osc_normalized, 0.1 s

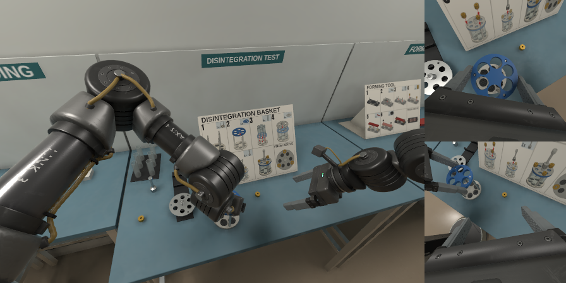R 495 -210 146, 28 55 -79, 89 -46 0, 110. L 481 -11 94, 55 -18 -81, -31 -95 0, 94. Base. Camera 137 7 584, 80 7 -59, 9 -100 0

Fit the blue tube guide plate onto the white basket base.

[0.000, 0.000, 0.000, 0.000, 0.000, 0.000, -1.00, -0.002, 0.000, -0.016, 0.000, 0.000, 0.000, -0.53, 0.000, 0.000, 0.000]
